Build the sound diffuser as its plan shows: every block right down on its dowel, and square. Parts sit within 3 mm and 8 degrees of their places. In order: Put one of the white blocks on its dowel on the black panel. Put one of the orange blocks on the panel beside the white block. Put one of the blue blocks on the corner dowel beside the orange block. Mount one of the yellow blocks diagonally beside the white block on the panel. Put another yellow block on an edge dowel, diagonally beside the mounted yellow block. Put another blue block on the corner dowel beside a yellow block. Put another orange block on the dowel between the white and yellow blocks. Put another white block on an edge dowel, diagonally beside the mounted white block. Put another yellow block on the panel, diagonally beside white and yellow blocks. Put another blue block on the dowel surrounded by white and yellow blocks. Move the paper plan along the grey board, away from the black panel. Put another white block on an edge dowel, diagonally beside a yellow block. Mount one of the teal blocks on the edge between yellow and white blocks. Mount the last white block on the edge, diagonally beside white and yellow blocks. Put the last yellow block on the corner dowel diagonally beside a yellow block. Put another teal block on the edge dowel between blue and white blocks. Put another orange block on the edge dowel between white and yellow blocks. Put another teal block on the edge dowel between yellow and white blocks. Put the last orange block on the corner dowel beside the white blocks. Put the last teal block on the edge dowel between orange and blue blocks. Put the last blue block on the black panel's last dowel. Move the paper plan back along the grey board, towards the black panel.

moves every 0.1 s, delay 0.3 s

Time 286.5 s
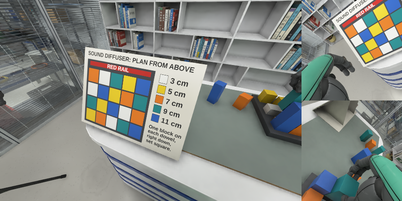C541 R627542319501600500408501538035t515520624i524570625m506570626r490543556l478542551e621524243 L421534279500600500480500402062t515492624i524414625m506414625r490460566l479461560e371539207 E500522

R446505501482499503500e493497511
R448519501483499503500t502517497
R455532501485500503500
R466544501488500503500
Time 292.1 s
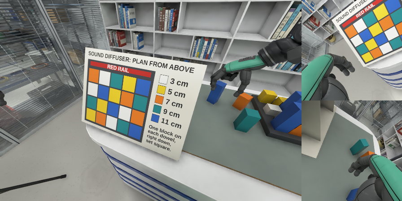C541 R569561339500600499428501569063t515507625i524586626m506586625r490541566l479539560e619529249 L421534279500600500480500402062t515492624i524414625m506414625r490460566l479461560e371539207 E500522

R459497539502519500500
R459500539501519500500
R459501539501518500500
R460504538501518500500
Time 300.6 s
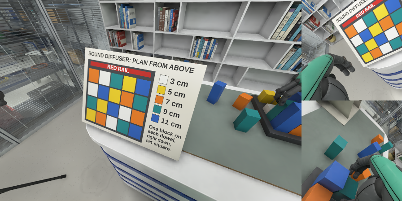C541 R627563319503600502408502539058t514509625i524583626m506583626r490541561l478541554e624531237 L421534279500600500480500402062t515492624i524414625m506414625r490460566l479461560e371539206 E500522

R486487520500516501500l500500502
R483500523500518501500r500500502l500500502
R483507524500518501500r500500502
R484512524500518501500t500501500
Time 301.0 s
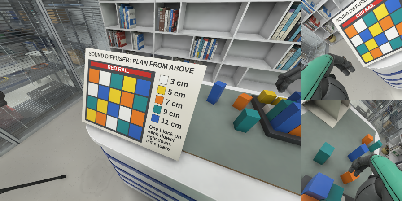C541 R623553326502600501416501555063t515507624i524586626m506585626r490541564l478539558e623529240 L421535279500600500480500402062t515492624i524414625m506414625r490460566l479461560e371539207 E500522

R484515523500519501500r500499501
R484518523500519500500
R484521522500518500500
R485525520500516501500
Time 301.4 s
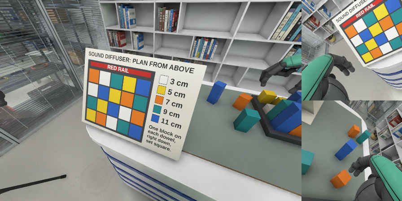C541 R616558336501600500433501575062t515508624i524586626m506585626r490540566l478539559e623530241 L421535279500600500480500402062t515492624i524414625m506414625r490460566l479461560e371539206 E500522

R488527517501513501500e500502501
R493525510501509500500
R497518505
R499510501
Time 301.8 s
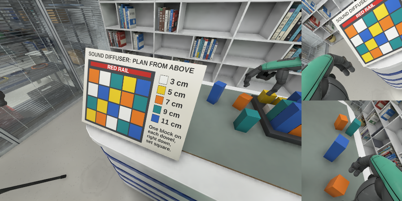C541 R611568344500600500450500587062t515508624i524586626m506585626r490540566l478539559e622530242 L421534279500600500480500402062t515492624i524414625m506414625r490460566l479461560e371539206 E500522

hold
hold
hold
R500506500t500503500i500498500m500497500
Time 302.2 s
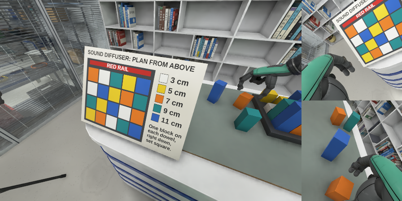C541 R610571344500600500452500588062t515508624i524586626m506585626r490540566l478539559e622531242 L421534279500600500480500402062t515492624i524414625m506414625r490460566l479461560e371539207 E500522

R500512500t500508500i500492500m500491500
R500515500t500512500i500489500m500488500
R500512500500500501500t500511500i500488500m500488500
R500508499t500509500i500495500m500494500
Rt500503500i500495500m500496500
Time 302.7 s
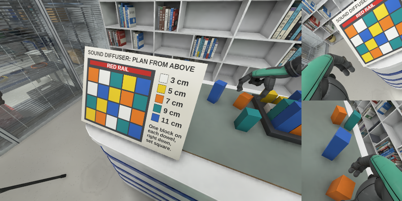C541 R610574344500600500452500588052t515513625i524581626m506580626r490540566l478539559e623532242 L421534279500600500480500402062t515492624i524414625m506414625r490460566l479461560e371539207 E500522

Rt500505499i500496499m500495498
R500499500t502521494i499488497m499487495r500501498l501500498
R501491500500501500500t503535488i498482495m499482493r500500497
R503480499500504500500t503531489i498485496m499484494r500500497l501500497
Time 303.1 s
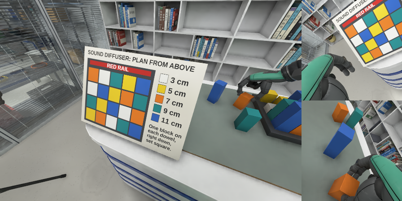C541 R610577344500600500452500588037t515520625i524572626m506572626r490540566l478539559e623532241 L421534279500600500480500402062t515492624i524414625m506414625r490460566l479461560e371539207 E500522

R509468498500509499500t502530490i498484496r500500497
R515464497500515499500t502527492i499485497m500485495r500500497l500500498
R519465496500519499500t501524493i499487497m500486496r500500497l500500498
R521470496500521500500t501521495i499489498m500488497r500500497l500500498
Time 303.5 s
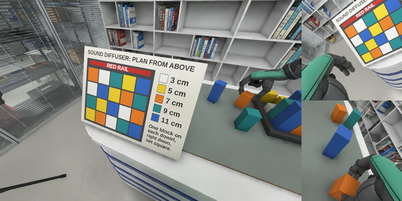C541 R611572344499600500455500589034t516522624i523571625m506571625r490540563l479539557e623531241 L421534279500600500480500402062t515492624i524414625m506414625r490460566l479461560e371539206 E500522

R521473496499521500500t501517496i499491498m500490497l500501498
R520475496499520499500t501513498i499493499m500492498r500501497l500501498
R520475496500520499500t500510498i500495499m500493498l500501498
R520476496500520499500t500509498m499494498l500501498
